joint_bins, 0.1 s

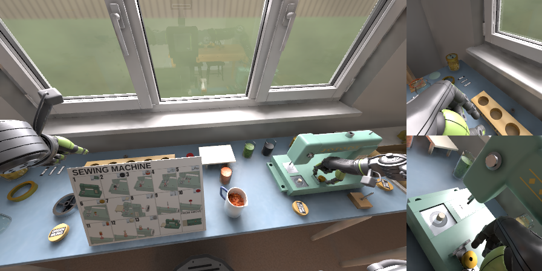R joints -17 99 -24 80 -21 32 100, 377 -566 82, 0 1 -100, 92 40 1, 23, tips 15 20 124, 15 73 125, 6 44 74, -10 41 66, -22 39 59. L joints 79 72 -61 139 53 -110 133, 419 322 322, 48 -17 -86, -34 -94 0, 2, tips 15 -34 124, 16 -60 125, 7 -43 74, -10 -40 66, -21 -39 59. Torso joints 421. Base. Camera 104 -10 636, 73 -8 -68, -11 -99 0

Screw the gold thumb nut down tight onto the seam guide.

127 128 129 128 128 128 128 41 128 128 128 128 128 128 128 128 128 128 128 128 128 128 128 128 128 128 128 128 128 128 6 128 128 128 128 128 128 128 128 128 128 128 128 128 128 128 128 128 128 128
